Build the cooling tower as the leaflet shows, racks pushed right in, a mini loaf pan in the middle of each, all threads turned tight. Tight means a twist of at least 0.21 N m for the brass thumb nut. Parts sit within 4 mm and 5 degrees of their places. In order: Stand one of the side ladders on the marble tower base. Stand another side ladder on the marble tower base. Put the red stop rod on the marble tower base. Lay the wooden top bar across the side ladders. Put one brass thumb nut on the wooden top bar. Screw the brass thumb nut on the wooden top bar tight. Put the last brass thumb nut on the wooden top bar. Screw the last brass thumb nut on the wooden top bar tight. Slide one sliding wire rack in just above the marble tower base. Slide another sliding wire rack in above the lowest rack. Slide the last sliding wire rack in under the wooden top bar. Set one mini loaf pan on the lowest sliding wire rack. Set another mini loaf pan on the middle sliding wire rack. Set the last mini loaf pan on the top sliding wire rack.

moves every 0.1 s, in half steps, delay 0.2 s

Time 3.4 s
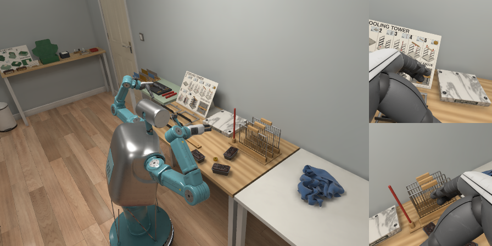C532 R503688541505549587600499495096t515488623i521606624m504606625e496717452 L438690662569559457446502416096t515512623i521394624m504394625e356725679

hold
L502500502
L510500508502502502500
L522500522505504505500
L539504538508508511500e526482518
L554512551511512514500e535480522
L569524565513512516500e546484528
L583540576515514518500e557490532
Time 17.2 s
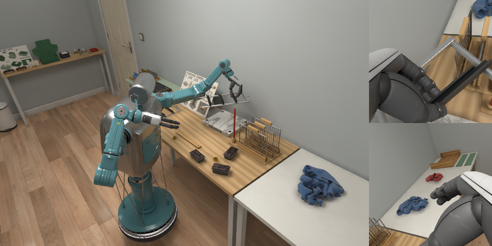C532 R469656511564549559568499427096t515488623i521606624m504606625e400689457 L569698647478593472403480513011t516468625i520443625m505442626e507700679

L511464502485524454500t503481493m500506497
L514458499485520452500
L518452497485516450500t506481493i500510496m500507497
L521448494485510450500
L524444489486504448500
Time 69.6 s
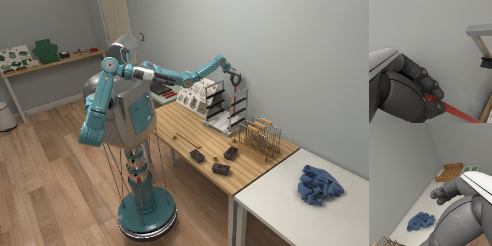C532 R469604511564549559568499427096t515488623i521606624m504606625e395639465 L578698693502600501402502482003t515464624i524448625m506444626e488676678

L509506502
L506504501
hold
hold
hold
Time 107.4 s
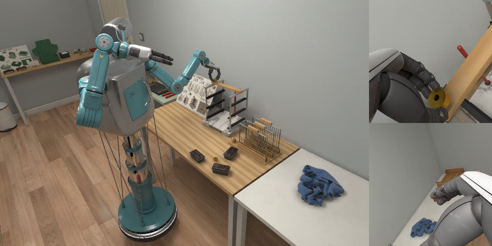C532 R469581511564549559568499427096t515488623i521606624m504606625e397619467 L540686700500600499413500450026t515474624i524431626m506434625e470679658

L502498500500386502500t501498500i500502499
L504498499502400502500t503493499i500504499m500502499
L504498501502476502500t503488498i499504499m500504498
L500500502502562500500
L496500501502604500500i500504499m500504499
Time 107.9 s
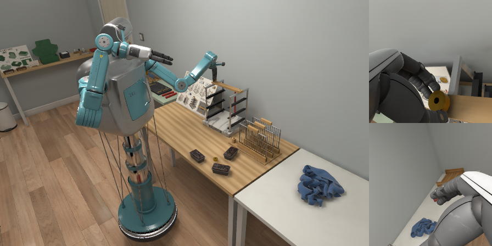C532 R469581511564549559568499427096t515488623i521606624m504606625e397619467 L540686700500600499495499400026t514475624i524434625m506434625e480670646

L498500500502612500500e455542543
L502500502502614500500t499492498
L502500502500616500500m500504499
L500500502500614500500i499504499
L498500502500606498500
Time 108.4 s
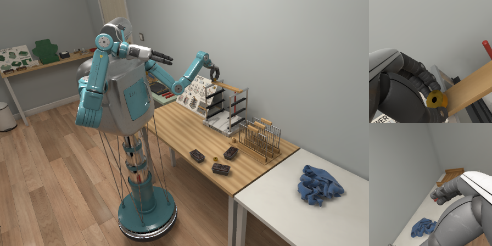C532 R469581511564549559568499427096t515488623i521606624m504606625e397619467 L540686700500600500425500434023t516473624i524435625m507435625e471679653

L498500502500568498500
L500500500498528500500
L502500498498506500500t499493499
Lt498495499i500503500m500502499
L500500502500502500500t499496499
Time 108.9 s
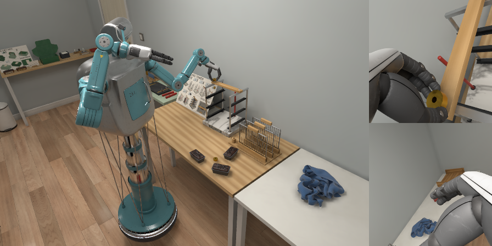C532 R469581511564549559569499427096t515488623i521606624m504606625e397619467 L540686700501600500400501499022t515473624i524435625m507435625e469678667

L500500502500538500500t500498500i500501500m500501500
L500502502500576500500t501500500i500500499m500499500
L500500502500532500500t500501500i500498500
L500500500500450500500m500498500e497518462
L499500496500402500500
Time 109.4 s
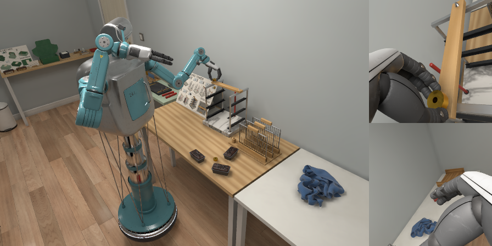C532 R469581511564549559568499427096t515488623i521606624m504606625e397619467 L540686700500600500402500519024t515474624i524435625m507435625e470675673

L499498496500388500500
L500500500500386500500
L502500502500386500500
L502500502500386500500
L502498500500386500500i500501500m500501500
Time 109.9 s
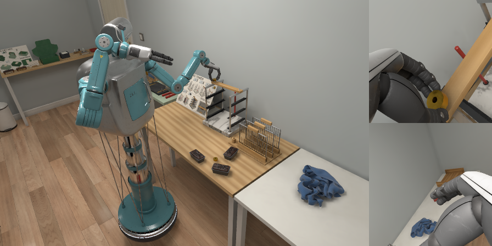C532 R469581511564549559568499427096t515488623i521606624m504606625e397619467 L540686700500600500411500454027t515475624i524433625m507433625e470679658

L502498498502386500500t501496500
L502498500502392500500t502492499i499503499m500503499
L502498502502460500500t503488498i499504499m499504499
L502498502502548502500
L500500502502598502500t503490498i500505499m500503499
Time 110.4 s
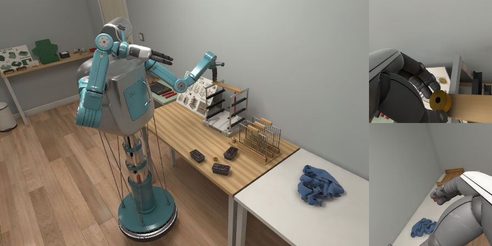C532 R469581511564549559568499427096t515488623i521606624m504606625e397619467 L540686700501600499493499400026t513476624i524434625m507434625e480671645

L498500502502612500500t501491498i499507499
L500500502500614500500e463532555
L502500500500614500500t499492498m500502499
L500500500500614500500t499493499i500505499m500502500
L498500500500614500500t499495499i500504499m500501500
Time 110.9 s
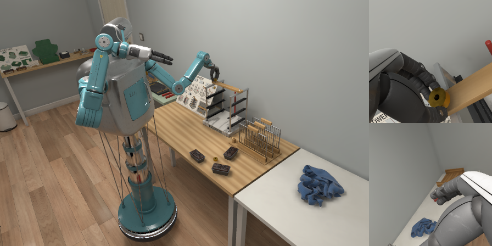C532 R469581511564549559568499427096t515488623i521606624m504606625e397619467 L540686700500600500427500431021t515472624i524434626m506437624e472678652

L498500500500614500500t500498500i500502500
L500500500498608500500t501500500i499500500m500500499
L500500500498540498500t501501500i499499500m500499500
L498500500498452498500t500502500i500498500m500497500e495516464
L497500496498402500500t500503500i500498500m500497500
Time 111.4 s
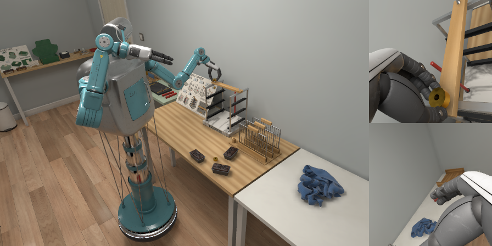C532 R469581511564549559569499427096t515488623i521606624m504606625e397619467 L540686700500600501401500517022t515472624i524433626m506437624e471675672

L499498496498388500500i500498500
L502500500498386500500m500499500
L502500502500386500500
L502500500500386500500
L502498498500384500500t500499500i501504499m500500501
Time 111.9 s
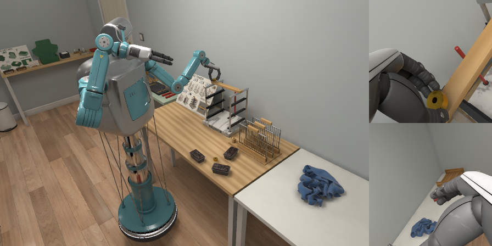C532 R469581511564549559568499427096t515488623i521606624m504606625e397619467 L540686700500600499411500454028t515475624i523430626m506434624e470679658

L502498500500384502500t501496499m500499500
L502500502502392502500t501491499i500505499m500501500
L500500502502460502500t502488498i499505499m500503499
L500498502502548500500t501490498
L498500502502600500500t502490498i499505499m500504499
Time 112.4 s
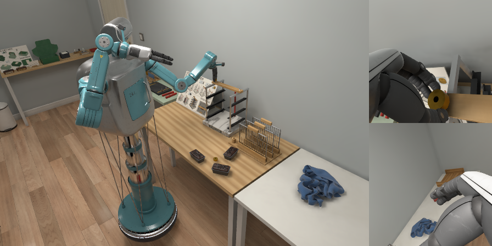C532 R469581511564549559568499427096t515488623i521606624m504606625e397619467 L540687700500600499493499400025t515474624i524434625m507433624e480670645

L498500500502612500500i499506499
L500500500502614500500e465532555
L502500502500614500500
L500500502500614500500t500492498i500505499m500501500
L500500502500614500500t500494499i500504499
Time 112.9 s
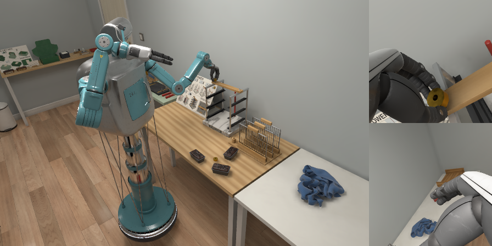C532 R469581511564549559568499427096t515488623i521606624m504606625e397619467 L540687700500600500428500431021t515471624i523434626m507436624e472678651

L500498500500616500500t500498500i500502500
L500498500498610500500t500501500i499500500m500500499
L500498502498540498500i499499500m500499500
L500500500498452498500t500502500i500498500m500498500e495516462
L499500496498400500500t500502500i500497500m500497501
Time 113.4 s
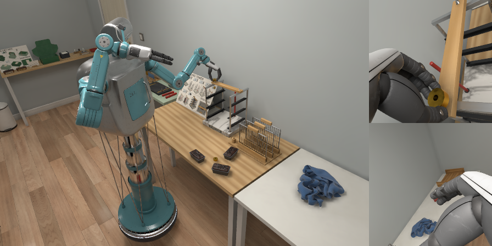C532 R469581511564549559569499427096t515488623i521606624m504606625e397619467 L540687700500600501404499526023t516472625i524433626m507436624e471675672

L500498498498388500500m500498500
L502500500500386500500
L502500502500386500500m500499500
L500500500500386500500
L500498500500386500500t500499500i501504500m500500501
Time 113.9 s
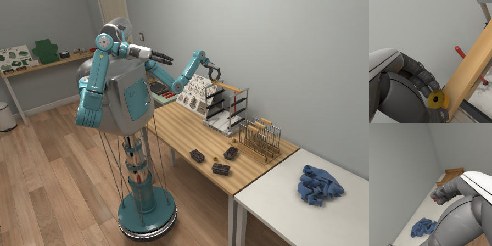C532 R469581511564549559568499427096t515488623i521606624m504606625e397619467 L540687700500600499411500454028t515475625i523430626m507433624e470679657

L502498500502386502500t500496499i501503499m500500501
L504498499502392502500t502491499i500504499m500502500
L502498500502460502500t502488498i499504499m500503499
L500500502502548500500t502489497i499504499m500503498
L498500502502598500500t502490498i499506499m500504499
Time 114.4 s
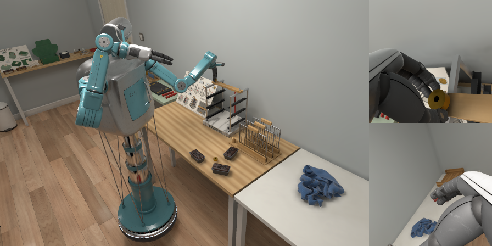C532 R469581511564549559568499427096t515488623i521606624m504606625e397619467 L540687700500600499493499400025t514474624i524433625m507433625e480670644

L498500500502612500500
L502500500500614500500t500492498i500507498e465530555
L502500502500614500500
L500500502500614500500t499494499i500505499m500501500
L500498502500612500500t499494499i499504500
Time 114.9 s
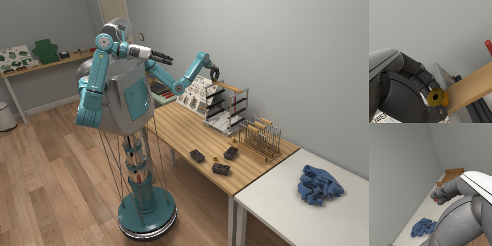C532 R469581511564549559569499427096t515488623i521606624m504606625e397619467 L540687700500600500428500431021t516471624i524433625m507436624e472678651

L500498502500578498500t499495499m499500500
L500498502500534498500t499496499i500503499
Lt499498499m500499500
Li500502499
Lt499499499
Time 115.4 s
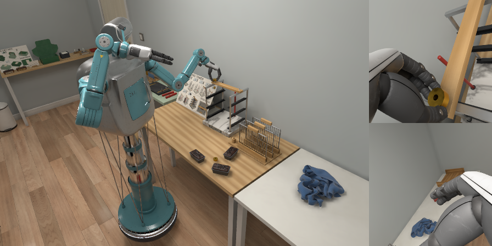C532 R469581511564549559568499427096t515488623i521606624m504606625e397619467 L540687700501600501400501500022t515471624i524433626m506436625e470677666

L500500500498524500500t500499500i500501500
L500500500500568500500t500499500i500500501m500501500
L498500500500552500500t501500500i500499500m499499500
L498500502500474500500t500501500i500498500m499498500e500508478
L500502498498412500500t500502500i500498499m500497500
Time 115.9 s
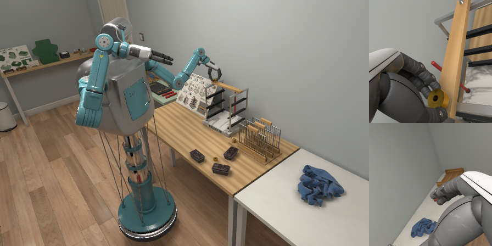C532 R469581511564549559568499427096t515488623i521606624m504606625e397619467 L540686700500600500403500522024t515473624i524433626m506435625e471675671

L501498496498390500500t500502500i500498500
L502498498500386500500t500502500i500499500m500498500
L500500502500384500500m500499500
L500500502500384500500
L500498500500386500500
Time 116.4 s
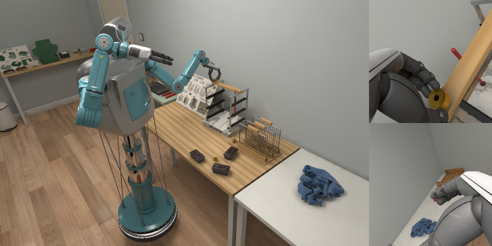C532 R469581510564549559568499427096t515488623i521606624m504606625e397619467 L540687700500600499408500460029t515475624i524430626m506432625e470679658

L502498498502386500500t501499500i500502500
L502498500502386502500t501494499i499504499m500502500
L502498500502434502500t503490498i499505499m500503499
L504498501504522499500t503487498i499505499m500504499
L500500502502588500500
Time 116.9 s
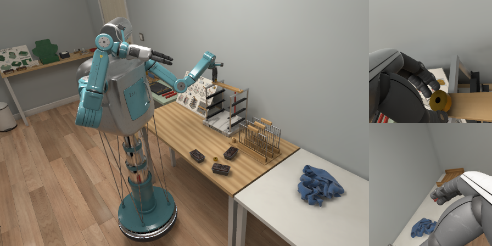C532 R469581511564549559568499427096t515488623i521606624m504606625e397619467 L540687700500600498488499401030t513477624i524432625m506432625e479670644

L498500500502610500500t502493499e455548535
L498500502502614500500t500494498i500506498m500502499
L500500502502614500500
L500500502500614500500t499492498i499507498m500503499
L500500502500614500500i499506499m500502500
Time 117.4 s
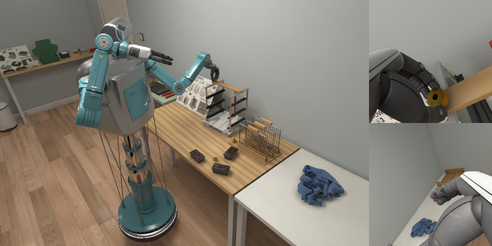C532 R469581511564549559568499427096t515488623i521606624m504606625e397619467 L540687700500600500432500427022t515471624i524433625m506435624e473678650

L500498502500614498500t500496499i500503499m500501500
L500498502500614498500t501500500i501500500m500499500
Lt500501500i500499500m500499500
L498498500498476500500t500501500i500499500m500498500e501506482
L499498496498412500500
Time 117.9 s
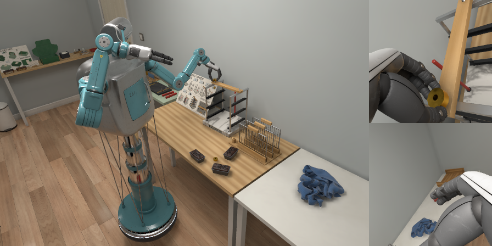C532 R469581511564549559569499427096t515488623i521606624m504606625e397619467 L540687700500600501401500511022t515471624i524433625m506436624e471675670

L499498496498390498500
L500500500500386498500
L500500502500384500500
L502500502500384500500
L502500500500386500500
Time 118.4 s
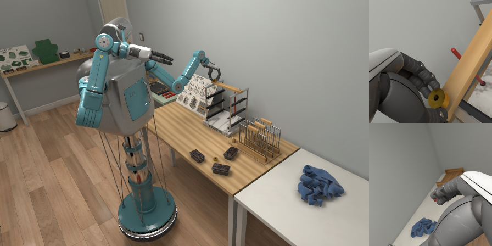C532 R469581511564549559568499427096t515488623i521606624m504606625e397619467 L540687700500600500408500460025t515473624i524432625m506434624e470679657

L502498498500386500500t501500500i499499500m500498501
L504498499500386502500t503496500i499501500m500500501
L504498501502434502500t503491499i499503500m500502500
L504498501504522499500t504488498i500505499m500504499
L500500502502588500500
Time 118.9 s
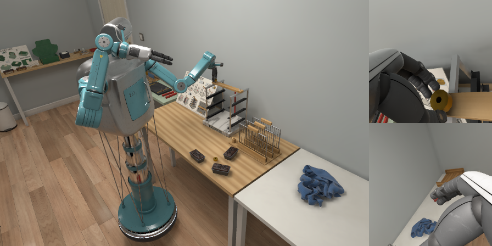C532 R469581511564549559568499427096t515488623i521606624m504606625e397619467 L539687700500600498488498401029t512476624i524431625m506433625e480670644

L498500502502610500500i500504499m500503499
L500500502502614500500t500492498i499506499e462536550
L500500502502614500500
L500500502500614500500
L500500502500614500500
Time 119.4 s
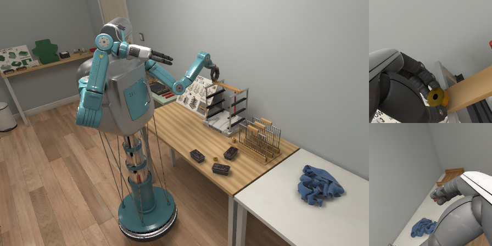C532 R469581511564549559568499427096t515488623i521606624m504606625e397619467 L540687700500600500440500420021t515470624i524433625m506436624e473677649

L500500500500614500500t500496499i500503499m500501500
L500500500500614500500t501500500i501500500m500499500
L498498502498564498500t500501500i500499500
L498498502498476498500t500502500i500498500m500498500
L500500498498412500500m500498500e496526432
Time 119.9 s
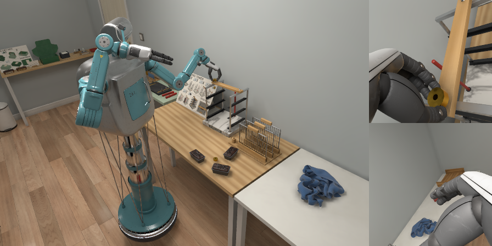C532 R469581511564549559569499427096t515488623i521606624m504606625e397619467 L540687700500600501402500522022t515471624i524432625m506436624e471675669

L499500496498390500500
L500500500498386500500
L502500502500386500500
L502498502500386500500i500501500
L502498500500386500500
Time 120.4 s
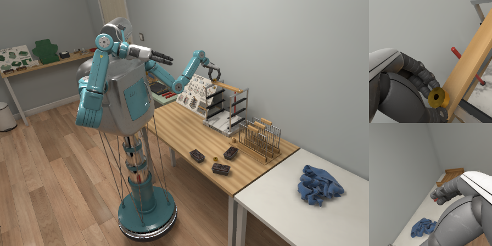C532 R469581510564549559568499427096t515488623i521606624m504606625e397619467 L540687700500600499409500459026t515473624i524430625m506433624e471679656

L502498498502386500500t501500500i500502500m500499501
L504500497502386502500t502495500m500500501
L504498499t503491498i499503499m500502499
L505498503502522500500t504488498i499504499m500504499
L501500504502588500500m500503499
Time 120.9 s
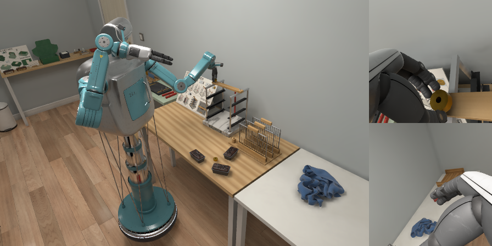C532 R469581511564549559568499427096t515488623i521606624m504606625e397619467 L539687700501600499478499402028t512476624i524432625m506433625e480670643

L498500502502610500500t502493499m500502500e457546532
L500500500502614500500t500493498i500505499m500502499
L500500502502614500500
L500500502500614500500t499492498i499506499m500503499
L500500502500614500500i499506499
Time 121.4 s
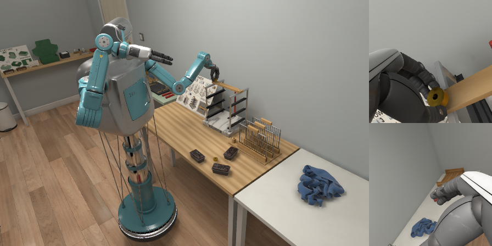C532 R469581511564549559568499427096t515488623i521606624m504606625e397619467 L540687700500600500432500427021t515470624i524432625m506435624e473677648

L500498502500590500500
L500498502500546498500
L500498500
hold
hold
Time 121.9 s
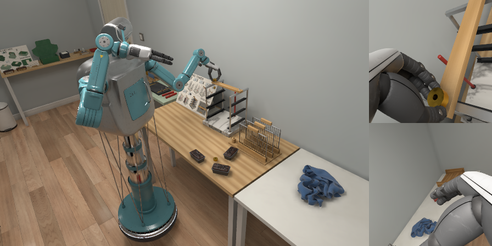C532 R469581511564549559569499427096t515488623i521606624m504606625e397619467 L540687700501600501400501500021t514470624i524433625m506436624e471677664

Lt498492498
hold
hold
hold
L500498500500546502500t500496499i500502499m500501499
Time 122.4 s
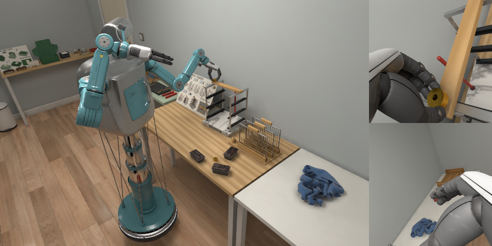C532 R469581511564549559568499427096t515488623i521606624m504606625e397619467 L540687700501600500400501500021t513470624i524433625m506436624e471677664

L500498500500578502500t501500500i500499500m500501500
L498498502500520500500t500501500m500499500
L500498500498438498500t500502500i500499500m500498500e495520452
L499500496498396500500t500502500i500498500m500497500
L499500496500388500500
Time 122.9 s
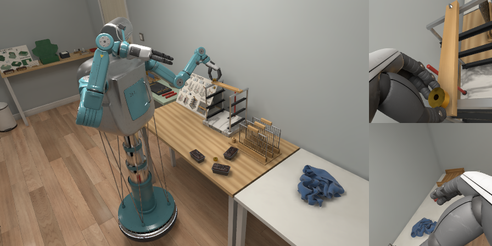C532 R469581511564549559569499427096t515488623i521606624m504606625e397619467 L540687701500600500402500519023t513472624i524432625m506435624e472675670

L500500500500386500500
L500500502500386500500i500501500
L500500502500386500500t500501500i500501500
L502500500502386500500t502501501i500503500m500501501
L502498498502386502500t503498500i500501500m500499501
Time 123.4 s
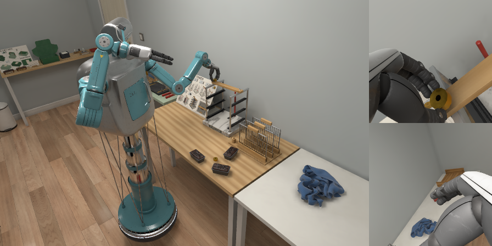C532 R469581511564549559568499427096t515488623i521606624m504606625e397619467 L540687700500600499433499426027t513474624i524430625m506433624e473678651

L504498499502400502500t504493499i500502499m500501500
L504500501502476500500t504488498i499503499m500503499
L502500502502560500500t504487497i499503499
L498502500500604500500t502492498i500503499
L498500502502614500500i500505499m500502499e460542540
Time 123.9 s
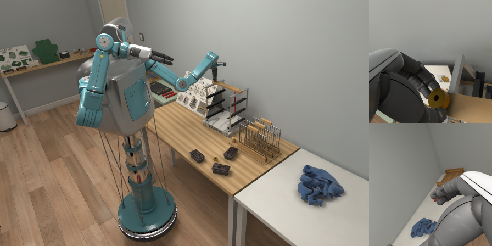C532 R469581511564549559568499427096t515488623i521606624m504606625e397619467 L540687700501600500486500401023t513471624i523433625m506434625e481669642

L500500502502614500500t500494499i500506499
L500500502502614500500
L500500502500614500500t499493498i499506499
L498500502500616500500t499494499i499504499
L498500502500616500500t500498500i500501500m500501500
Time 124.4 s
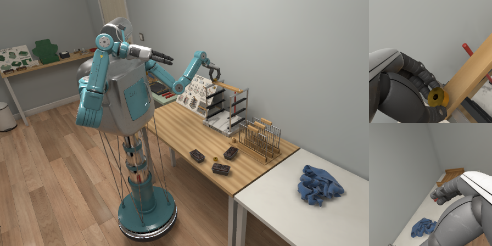C532 R469581511564549559569499427096t515488623i521606624m504606625e397619467 L540687700500600500408500460021t515471624i524433625m506435624e472678653

L498500502500600498500t500501500i500499500m500499500
L500498500498522498500t500501500i500498500m500498500
L500500498498438500500t500502500e495518452
L499500496498396500500
L500498498500388500500m500499500
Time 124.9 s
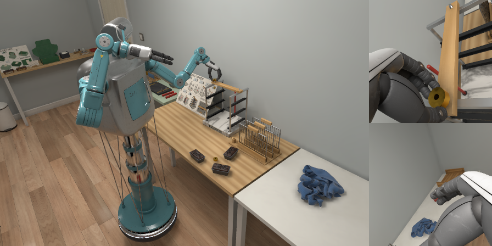C532 R469581511564549559568499427096t515488623i521606624m504606625e397619467 L540687700500600500402500519024t515472624i524431625m506434624e472675670

L502500502500386500500
L502500502500386500500
L500500500500386500500i500501500
L502498498500386500500t501500500i500502500m500500501
L502498500502386502500t502497500i500500501m500499501
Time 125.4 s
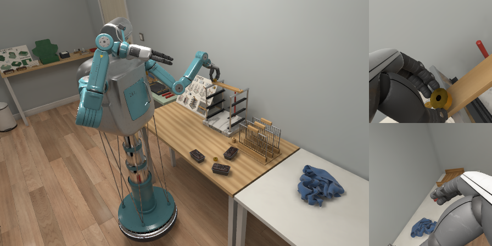C532 R469581511564549559568499427096t515488623i521606624m504606625e397619467 L540687700500600499425499433027t514474624i524430625m506433624e473677650

L504498499502400502500t503493499i500501500m500501500
L504498501502478500500t504488498i500503499m500503499
L503500504502560500500t504487498
L498502502502604500500t502490498i499504499m500503499
L498500500502614500500i499505499e460542540
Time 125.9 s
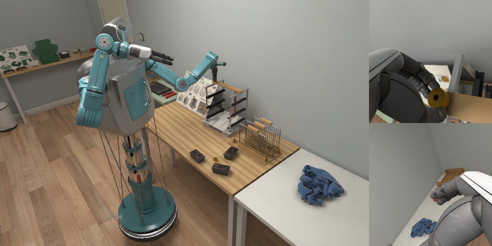C532 R469581510564549559568499427096t515488623i521606624m504606625e397619467 L540687700500600499486499401022t514471624i524433625m506434624e481669642

L500502502502614500500i499506499m500503499
L502500502502614500500t500492498
L500500502500614500500
L500500502500614500500t500494498i500504499
L500500502500614500500t500498500i500501500m500501500
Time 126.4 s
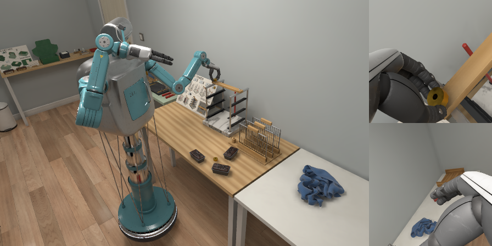C532 R469581511564549559569499427096t515488623i521606624m504606625e397619467 L540687700500600500408500460021t515470624i523432625m506435624e472678652

L498500502500600500500t500501500i500499500m500499500
L498500502498524498500t500501500i500499500m500498500
L500500500498440498500t500502500i500498500m500497500e497518452
L501498496498396500500m500499500
L500498498498386500500
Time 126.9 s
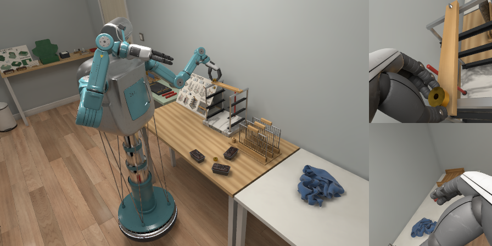C532 R469581511564549559568499427096t515488623i521606624m504606625e397619467 L540687700500600500402500519024t515471624i524431625m506434624e472674669

L500500500500386500500
L500500502500386500500i500502500
L502498500500386500500
L502498500500386502500i500503500m500501501
L504500499502386502500t501497500i500501500m500499501
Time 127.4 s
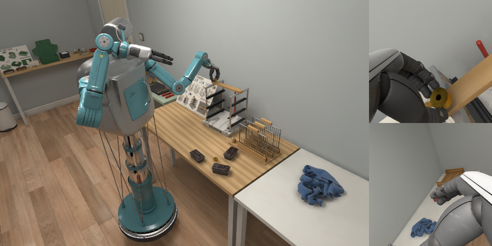C532 R469581511564549559568499427096t515488623i521606624m504606625e397619467 L540687700500600499425500433027t515474624i524430626m506433624e473677649

L504498499502400502500t503492498i500502499m500501500
L504498501502478500500t504487497i500504499m500502499
L503500504502560500500t504487497m500503499
L498502502502602500500t502492498
L498500502502612500500i499505499e462542539
